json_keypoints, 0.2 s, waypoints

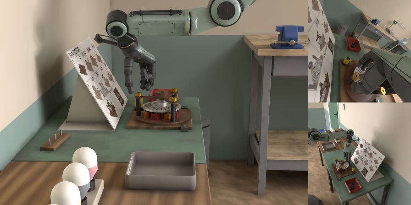R 650 -90 123, 0 0 -100, -59 -81 0, 57, tips 19 18 148, 31 94 150, 8 94 150, -14 48 80. Base. Camera 529 1663 511, 4 -97 -25, -100 -4 -1
{"arm": {"points": [649.7, -90.1, 243.4, 672.3, -58.9, 123.4, 627.0, -120.6, 123.3], "thumb": [19.2, 18.3, 148.3], "index": [31.2, 94.2, 149.7], "middle": [7.9, 93.9, 150.0], "ring": [-13.7, 48.0, 79.7]}, "base": [0.0, 0.0, 0.000]}

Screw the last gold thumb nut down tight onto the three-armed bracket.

{"arm": {"points": [645.9, -89.4, 266.2, 666.3, -56.5, 146.3, 625.3, -121.5, 146.2], "thumb": [19.0, 18.1, 148.1], "index": [31.2, 94.3, 149.6], "middle": [8.1, 93.7, 149.7], "ring": [-13.7, 48.7, 79.3]}, "base": [-0.1, 0.0, 0.001]}
